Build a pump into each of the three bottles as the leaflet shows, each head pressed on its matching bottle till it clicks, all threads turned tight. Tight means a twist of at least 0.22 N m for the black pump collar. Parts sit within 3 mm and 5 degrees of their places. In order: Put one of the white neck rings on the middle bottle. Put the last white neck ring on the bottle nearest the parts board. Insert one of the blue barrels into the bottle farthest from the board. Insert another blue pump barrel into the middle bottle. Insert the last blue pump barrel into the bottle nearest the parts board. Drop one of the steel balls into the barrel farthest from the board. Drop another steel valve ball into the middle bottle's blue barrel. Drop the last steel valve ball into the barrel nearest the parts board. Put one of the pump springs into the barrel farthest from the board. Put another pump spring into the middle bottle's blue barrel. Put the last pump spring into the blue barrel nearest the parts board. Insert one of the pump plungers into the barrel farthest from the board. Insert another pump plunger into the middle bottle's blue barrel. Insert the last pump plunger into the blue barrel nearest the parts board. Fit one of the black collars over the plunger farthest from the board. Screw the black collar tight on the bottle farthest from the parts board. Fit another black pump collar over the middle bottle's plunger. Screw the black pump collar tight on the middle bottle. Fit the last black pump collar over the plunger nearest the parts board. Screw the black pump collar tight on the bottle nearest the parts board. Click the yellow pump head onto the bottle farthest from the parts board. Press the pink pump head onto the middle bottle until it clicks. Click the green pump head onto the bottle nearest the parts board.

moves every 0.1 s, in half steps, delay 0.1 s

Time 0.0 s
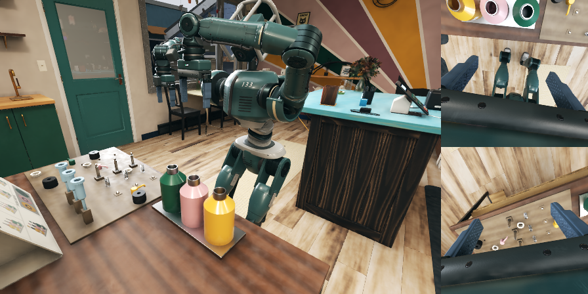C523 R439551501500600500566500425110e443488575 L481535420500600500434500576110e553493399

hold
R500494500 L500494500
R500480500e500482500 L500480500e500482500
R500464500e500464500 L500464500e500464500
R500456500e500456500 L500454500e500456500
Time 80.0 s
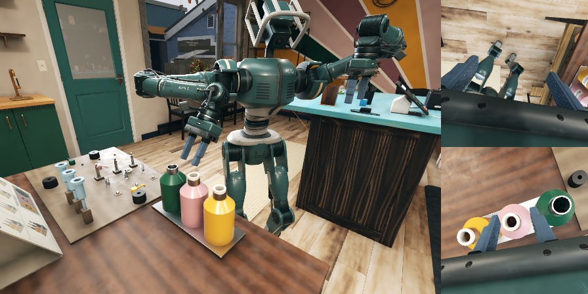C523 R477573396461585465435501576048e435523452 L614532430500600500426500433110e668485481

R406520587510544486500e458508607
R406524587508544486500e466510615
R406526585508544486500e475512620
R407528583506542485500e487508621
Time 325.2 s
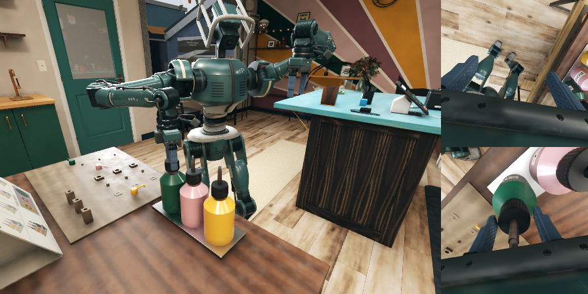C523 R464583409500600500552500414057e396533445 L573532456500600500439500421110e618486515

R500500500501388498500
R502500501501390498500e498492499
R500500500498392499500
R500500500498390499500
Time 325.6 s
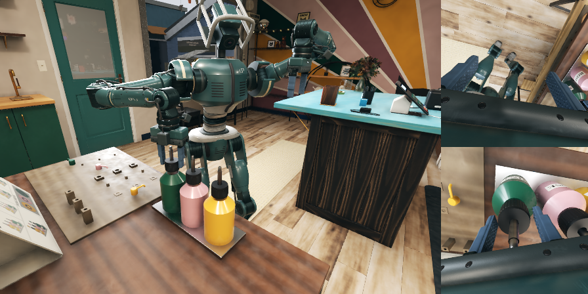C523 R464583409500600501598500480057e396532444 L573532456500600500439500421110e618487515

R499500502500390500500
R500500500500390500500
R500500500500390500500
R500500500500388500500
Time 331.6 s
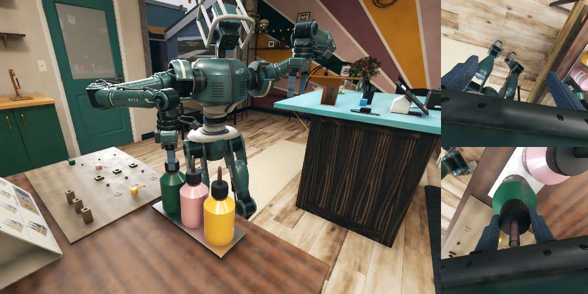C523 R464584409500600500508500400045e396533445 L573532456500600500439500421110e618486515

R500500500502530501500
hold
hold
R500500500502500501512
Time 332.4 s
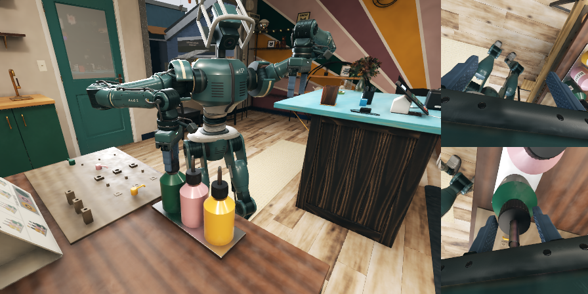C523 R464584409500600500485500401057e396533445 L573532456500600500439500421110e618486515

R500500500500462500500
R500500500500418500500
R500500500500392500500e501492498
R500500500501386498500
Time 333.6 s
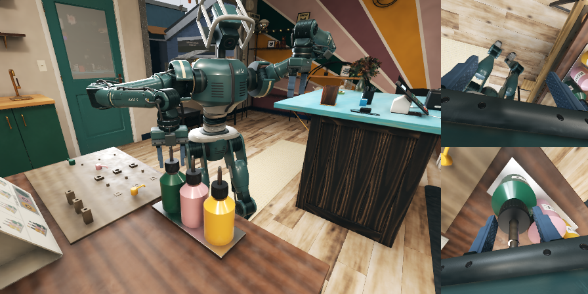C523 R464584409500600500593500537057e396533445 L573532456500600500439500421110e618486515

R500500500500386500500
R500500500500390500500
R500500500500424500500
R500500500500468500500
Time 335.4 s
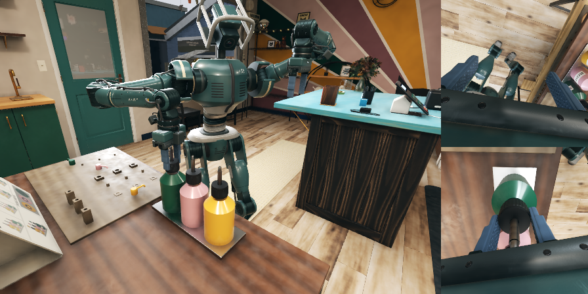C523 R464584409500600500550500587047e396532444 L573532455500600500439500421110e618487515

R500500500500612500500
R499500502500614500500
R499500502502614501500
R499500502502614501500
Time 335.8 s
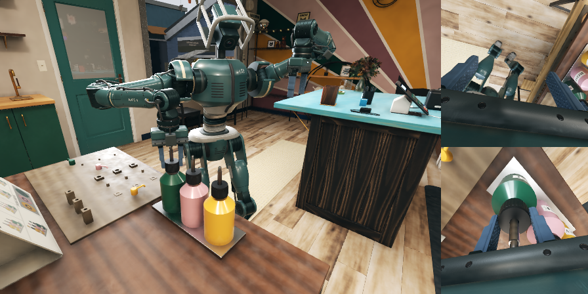C523 R464584409500600500598500521047e396533445 L573532455500600500439500421110e618487515

R501500502500614500500e500494500
R501500502500614500500
R501500502502610501500
R502500501502574501500
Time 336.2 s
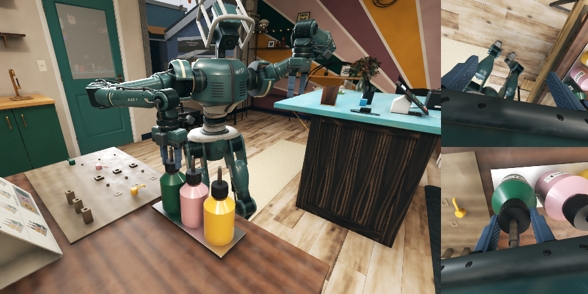C523 R463584409500600500581500441047e396532445 L573532455500600500439500421110e618486515

R502500501502530501500
hold
hold
R502500501500512500490
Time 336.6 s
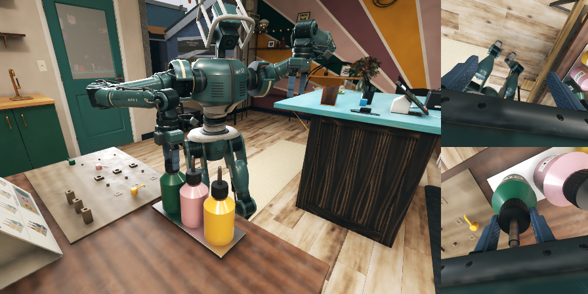C523 R463584409500600500565500424047e396533445 L573532456500600500439500421110e618486515

R502500501500520500500
R502500501500514500500
hold
hold
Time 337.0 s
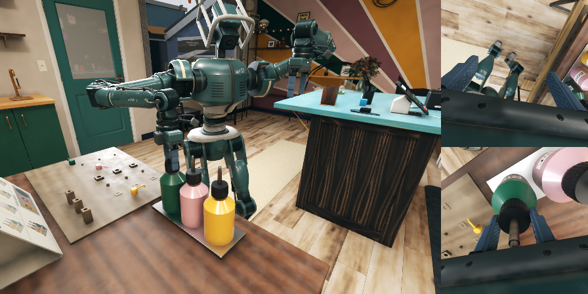C523 R463584409500600500558500419046e396533445 L573532456500600500439500421110e618486515

hold
hold
R502500501502502501513
hold
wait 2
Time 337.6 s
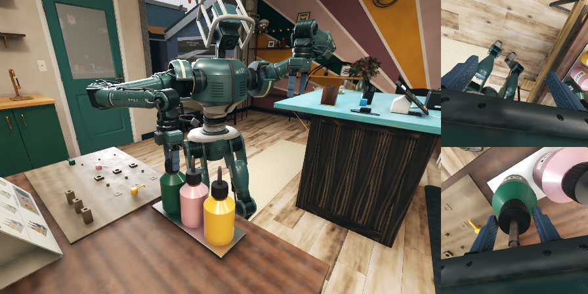C523 R464584409500600501557501418059e396533445 L573532456500600500439500421110e618486515

R500486500
R500460500
R502428501
R502400501
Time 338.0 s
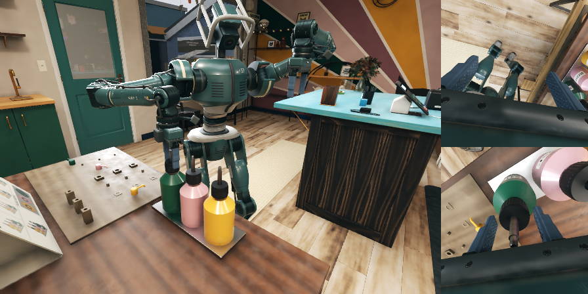C523 R464580409500600500557500418059e396532444 L573532455500600500439500421110e618486515

R491396502500498500500
R472416504500494500500
R443460510500490500500
R418510518500488500500
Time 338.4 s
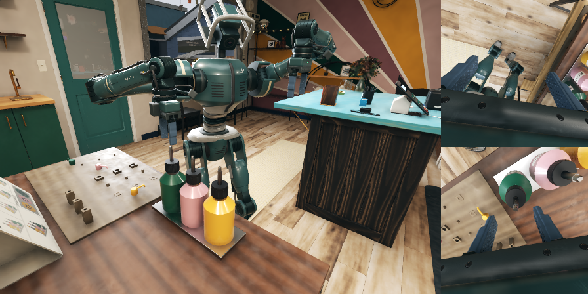C523 R461560410500600500559500419059e397528444 L573532455500600500439500421110e618486515

R405554524500488500500
R408578529500488500500
R418590532499488502500
R426596532499488502500e466470580
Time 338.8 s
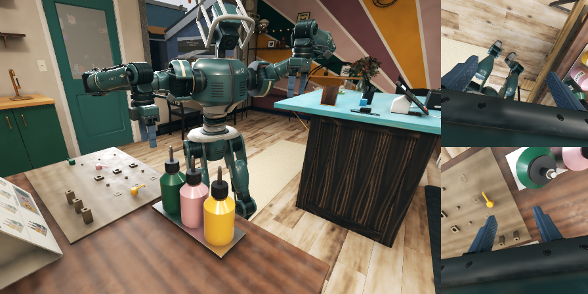C523 R442569415500600500566500425059e384524462 L573532456500600500439500421110e618486515

R434602533500488500500e476476566
R440606533500488500500e486480548
R447608532499488502500
R456604529499488502500
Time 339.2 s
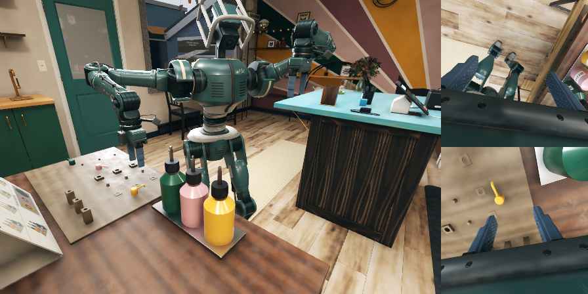C523 R428591422500600501572500431059e378518476 L573532456500600500439500421110e618487515

R468590524500490500500
R478568517498492499500
R487542509
R495516503
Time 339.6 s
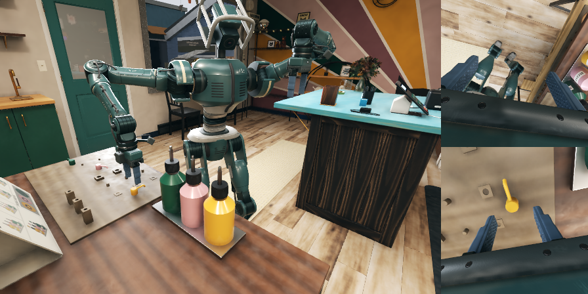C523 R421611427500600500578500437059e379517477 L573532455500600500439500421110e618487515

hold
hold
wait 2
R502500499
hold
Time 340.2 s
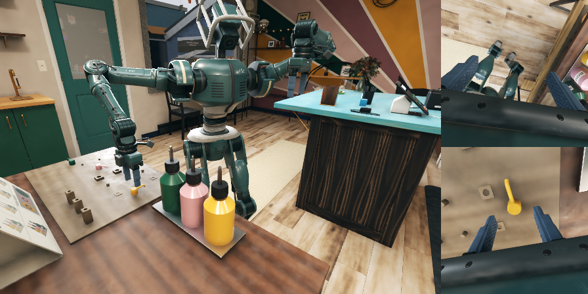C523 R421613428500600500578500437059e379517476 L573532456500600500439500421110e618487515

hold
hold
R500514500500500500482
R500530500
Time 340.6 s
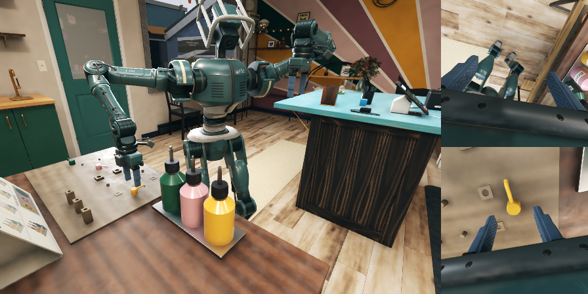C523 R421613428500600500578500437059e379517476 L573532456500600500439500421110e618487515

R499538502
R498538501
R500530500
R500522500
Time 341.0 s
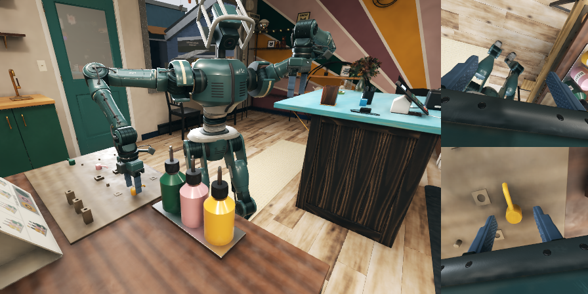C523 R421621428500600500578500437056e380519473 L573532456500600500439500421110e618487515

R500512500
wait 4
R500500500500500500460
hold
hold
hold
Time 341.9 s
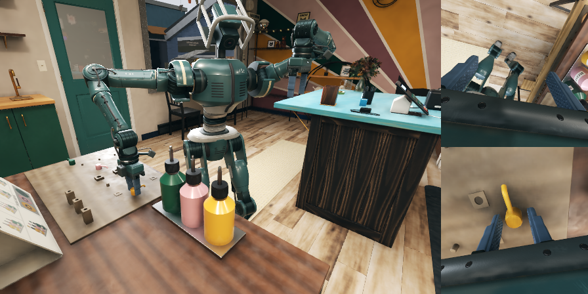C523 R421623428500600500578500437041e380520471 L573532456500600500439500421110e618487515

hold
hold
hold
hold
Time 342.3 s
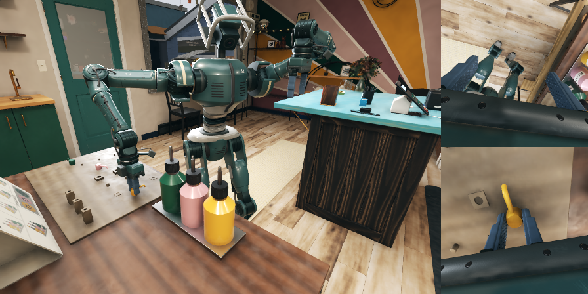C523 R421623428500600500578500437025e380520471 L573532456500600500439500421110e618487515

R500486500
R502462499
R515434486
R533412466502502501500
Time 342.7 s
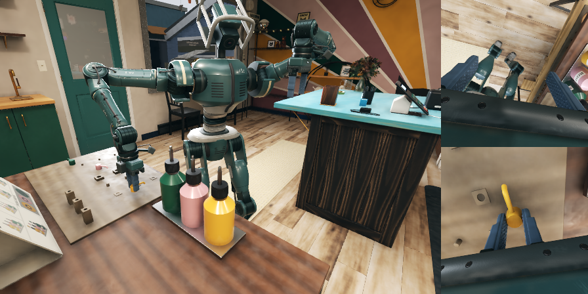C523 R421618427500600500578500437025e379519473 L573532456500600500439500421110e618487515

R551404448
R562408439500502500500
R568412432501504498500
R574416432
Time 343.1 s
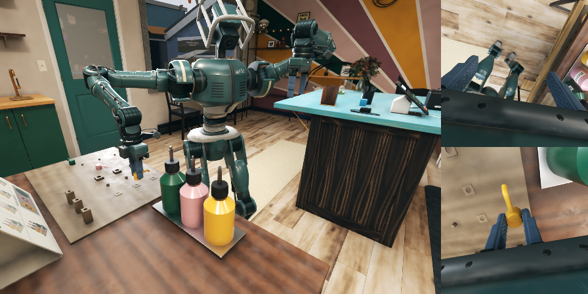C523 R432598416500600500577500436025e380521470 L573532456500600500439500421110e618487515

R578422433500504500500
R582426432500504500500e553528411
R586430434e566516409
R590434435500502500500e576510412
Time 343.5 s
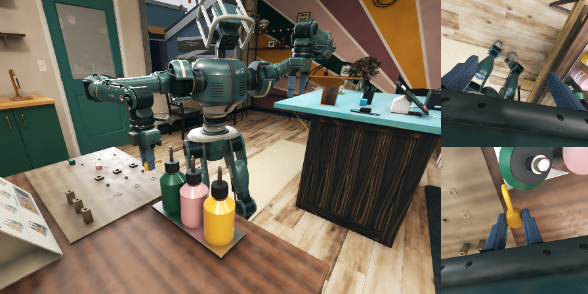C523 R449580401500600500575500434025e389528453 L573532455500600500438500421110e618486515

R593438438
R597440439500504500500
R601446440
R604454443499502498500
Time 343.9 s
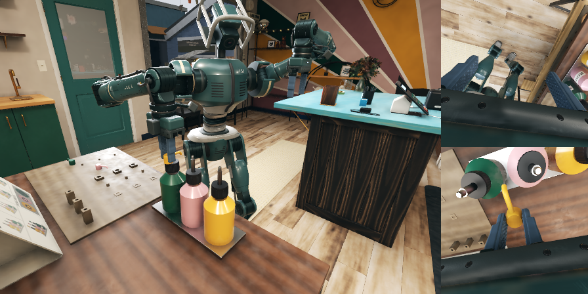C523 R469567388499600501573501432025e407529434 L573532456500600500439500421110e618486515

R607464448499502498500
R604474451
R591488460498502499500
R569500472498502499500
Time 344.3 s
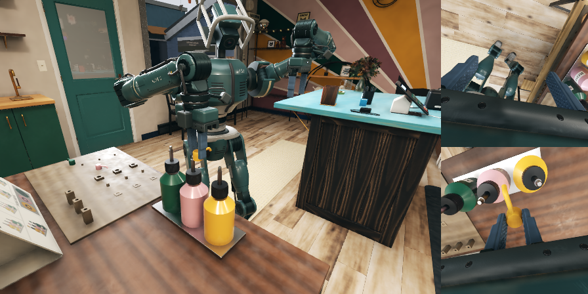C523 R491559377500600501573501431025e431526422 L573532456500600500439500421110e618486515

R541506483498502499500
hold
R501502498
hold
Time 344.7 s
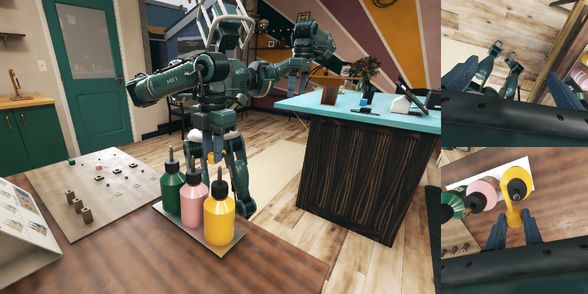C523 R499559374500600500572500430025e442525420 L573532456500600500439500421110e618486515

hold
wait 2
R500502500
hold
hold
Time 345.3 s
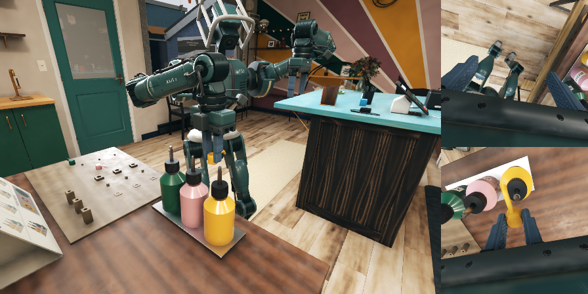C523 R499560374500600500572500430025e442526420 L573532456500600500439500421110e618486515

hold
R511504505
R522506509
R525506507
R519506506
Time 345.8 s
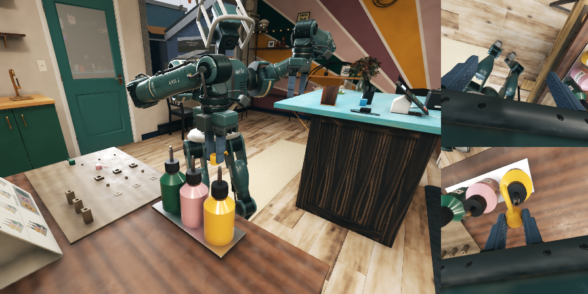C523 R501560375500600500572500430025e443526420 L573532456500600500439500421110e618486515

R509510505e502496499
R501514502
R498516499
R500520500
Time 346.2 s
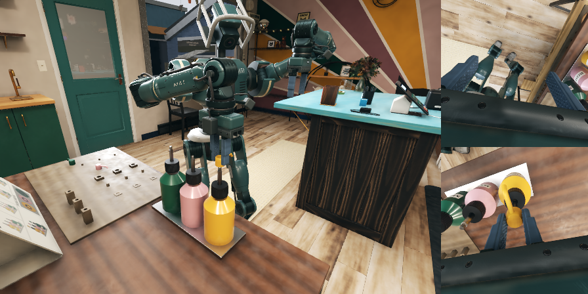C523 R503562376500600500572500430025e444526420 L573532456500600500439500421110e618486515

hold
R500504500
hold
hold
R500504500
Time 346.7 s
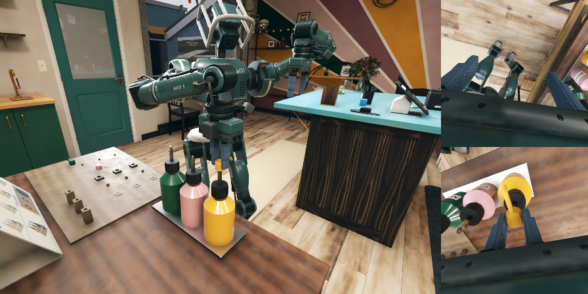C523 R503565376500600500572500430025e444527420 L573532456500600500439500421110e618486515

R500508500
R500512500
R500514500
R500518500
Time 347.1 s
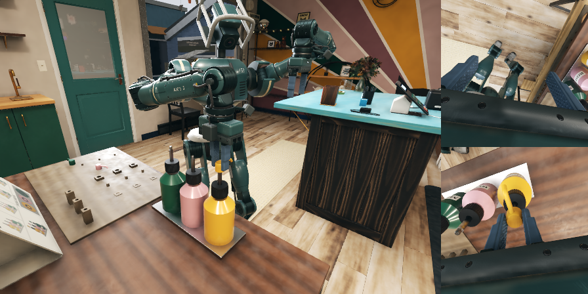C523 R504566375500600500572500430025e444528420 L573532456500600500439500421110e618486515

hold
R498520499
hold
hold
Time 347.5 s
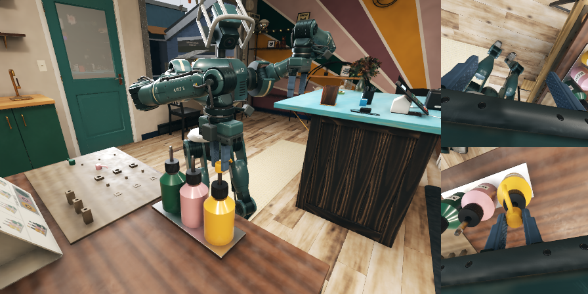C523 R503566375501600499572499430025e443528420 L573532456500600500439500421110e618486515

hold
R500520500
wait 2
R500518500
R500512500
R500508500
R500502500
R500498500
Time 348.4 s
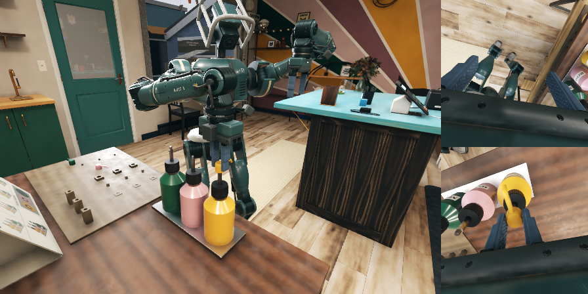C523 R504566375500600500572499430025e444528420 L573532456500600500439500421110e618486515

R500494500
R500492500
hold
hold
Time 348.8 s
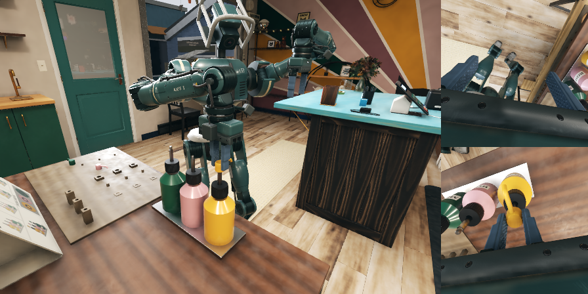C523 R503566375500600500572500430025e444528420 L573532455500600500439500421110e618486515

R500494500500500500516
hold
hold
hold
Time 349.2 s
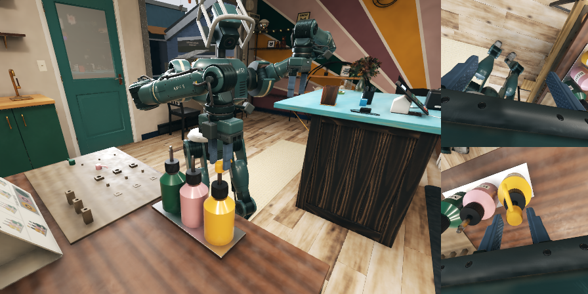C523 R503565375500600500572500430041e444527420 L573532456500600500439500421110e618486515

R500494500
R500474500
R489456503500494500500
R460454507500482500500
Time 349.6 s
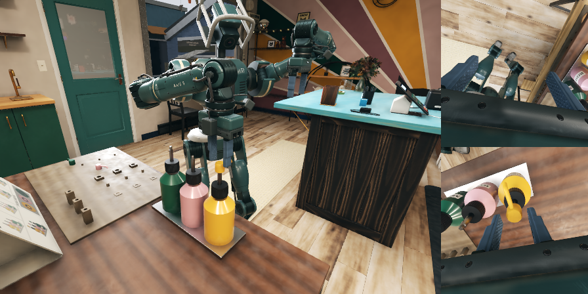C523 R503561375500600500572500431041e444526420 L573532455500600500439500421110e618486515

R426466512500472500500e431478513
R397492518500464500500e402486521
R382512526500460500500e385504535
R378526531500458500500e382514547
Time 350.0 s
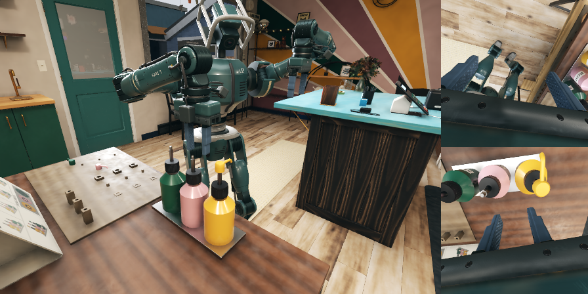C523 R486556379500600500586500449041e431523423 L573532455500600500438500421110e618486515

R381534536500458500500
R384536539500458500500
R385538543499458502500
R386540548499458502500
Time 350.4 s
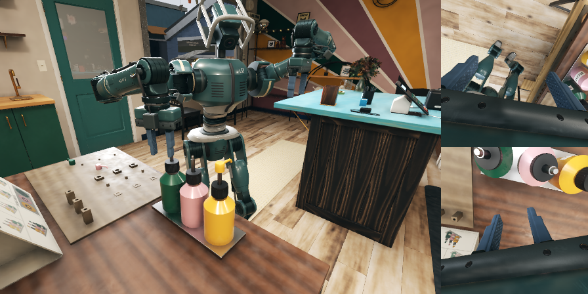C523 R460564387500600499598500478041e407526434 L573532456500600500439500421110e618486515

R387540550502458501500
R392540554502460501500
R393542558499458502500
R397542561499458502500
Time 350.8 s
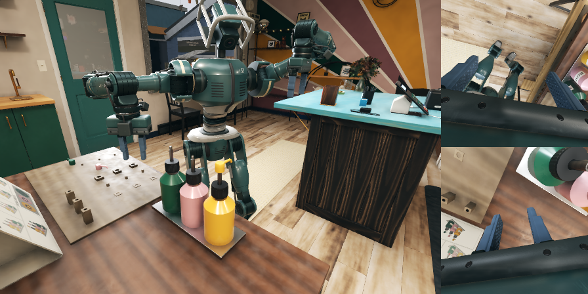C523 R436573398500600500600500509041e389526453 L573532455500600500439500421110e618486515

R398542564500458500500
R399544566500458500500
R403542569499458502500
R405542574501458502500e481472599
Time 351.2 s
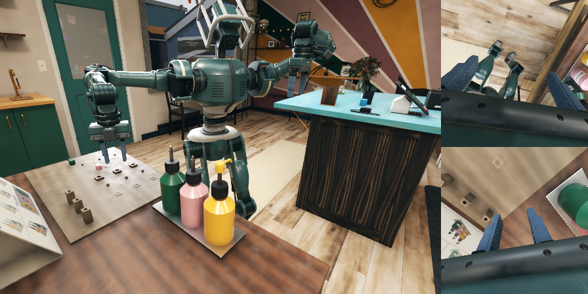C523 R415583412500600500592500539041e378520476 L573532456500600500439500421110e618486515

R407544577501458502500e489478595
R410546578500458500500
R414544581500458500500
R414544587501458502500
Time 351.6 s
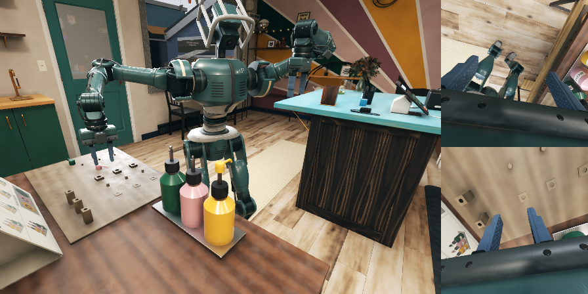C523 R395593429500600500575500566041e376515497 L573532456500600500438500421110e618486515

R418544588499458502500e511486576
R421544591500458500500e513494575
R425544593500458500500e515496569
R426542597501458502500e517498563
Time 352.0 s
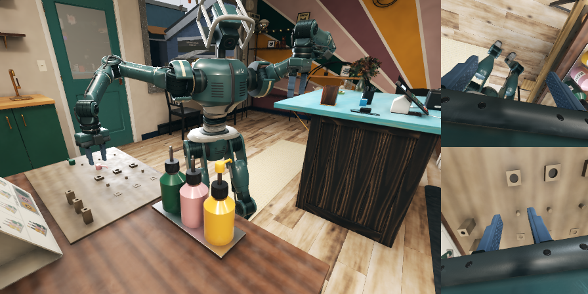C523 R378603448501600500551500586041e378511514 L573532456500600500439500421110e618487515

R431540599501460502500e518492553
R439536593501462502500e516474530
R450528579501466502500e512466510
R462518560500474500500e507470498
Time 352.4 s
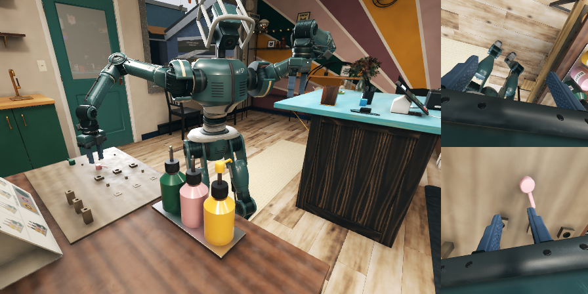C523 R364612469500600500525500597041e382509524 L573532456500600500439500421110e618486515

R476508539500484500500e504478495
R489504517
hold
hold
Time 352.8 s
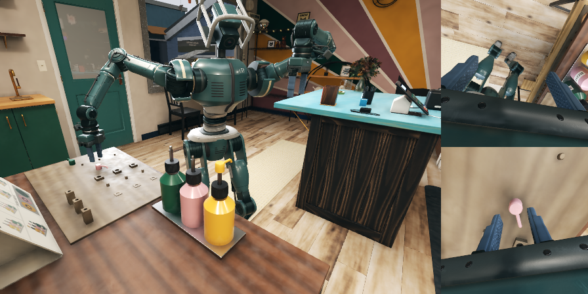C523 R360614476500600500515500599041e383504524 L573532456500600500439500421110e618486515

hold
R502516501e495498482
R503534503e490500470
R501542502e487510467
R499540502
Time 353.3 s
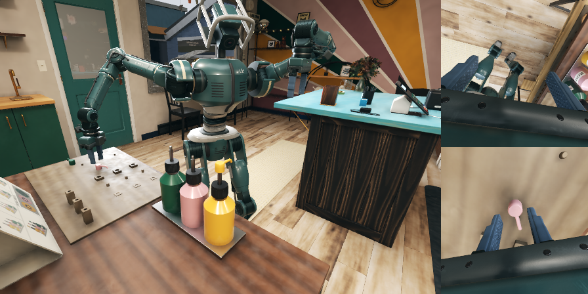C523 R361617476500600500515500599041e382504521 L573532456500600500439500421110e618486515

R500532500
R500522500
R502512501
hold
